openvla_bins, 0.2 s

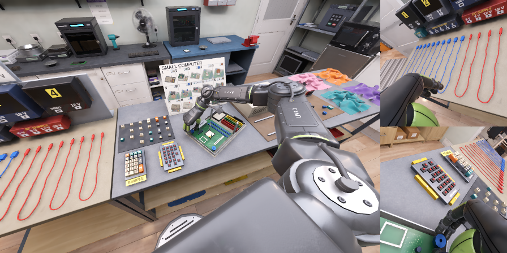R 11 23 697, 0 67 74, -85 40 -35, 20, tips 15 26 124, 23 62 126, 6 60 126, -10 42 56, -22 42 51. L -568 243 254, 0 67 74, 89 34 -31, 96, tips 15 12 123, 21 -106 124, 4 -106 125, -13 -107 122, -28 -104 102. Base. Head -28 48. Camera 571, 0 -67 -74

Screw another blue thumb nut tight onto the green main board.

129 128 128 128 79 75 82 128 130 129 128 133 127 128 135 127 128 127 131 127 128 130 128 128 128 128 128 128 255 128 128 128 128 128 128 128 128 128 128 128 128 128 128 128 128 128 128 128 128
